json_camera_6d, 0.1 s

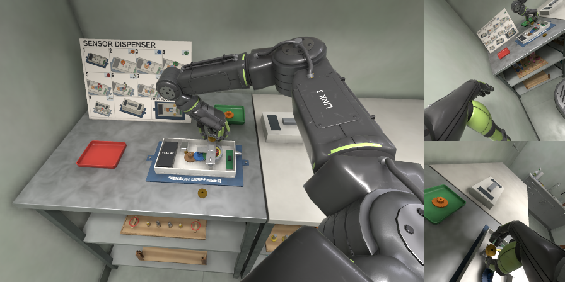R 2 -16 669, -1 70 71, 100 2 0, 30, tips 15 24 124, 24 70 126, 6 69 125, -10 40 66, -22 39 59. L -480 275 100, 0 71 71, 7 71 -70, 96, tips 15 12 123, 21 -106 124, 4 -106 125, -13 -107 122, -28 -104 102. Base. Head -36 45. Camera 1340, 0 -71 -71
{"right": {"position": [0.002, -0.016, 0.669], "rotation": [0.013, -0.714, 0.700, 1.000, 0.018, 0.001], "gripper": 0.030, "thumb": [0.015, 0.024, 0.124], "index": [0.024, 0.070, 0.126], "middle": [0.006, 0.069, 0.125], "ring": [-0.010, 0.040, 0.066], "little": [-0.022, 0.039, 0.059]}, "left": {"position": [-0.480, 0.275, 0.100], "rotation": [0.997, -0.052, 0.052, 0.073, 0.706, -0.705], "gripper": 0.096, "thumb": [0.015, 0.012, 0.123], "index": [0.021, -0.106, 0.124], "middle": [0.004, -0.106, 0.125], "ring": [-0.013, -0.107, 0.122], "little": [-0.028, -0.104, 0.102]}, "base": [0.000, 0.000, 0.000], "head": [-0.628, 0.788]}

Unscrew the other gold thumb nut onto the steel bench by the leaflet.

{"right": {"position": [0.002, -0.016, 0.669], "rotation": [0.010, -0.713, 0.701, 1.000, 0.017, 0.003], "gripper": 0.021, "thumb": [0.015, 0.029, 0.124], "index": [0.024, 0.063, 0.125], "middle": [0.006, 0.064, 0.125], "ring": [-0.010, 0.040, 0.065], "little": [-0.021, 0.039, 0.059]}, "left": {"position": [-0.480, 0.275, 0.100], "rotation": [0.997, -0.052, 0.052, 0.073, 0.706, -0.704], "gripper": 0.096, "thumb": [0.015, 0.012, 0.123], "index": [0.021, -0.106, 0.124], "middle": [0.004, -0.106, 0.125], "ring": [-0.013, -0.107, 0.122], "little": [-0.028, -0.104, 0.102]}, "base": [0.000, 0.000, 0.001], "head": [-0.625, 0.788]}
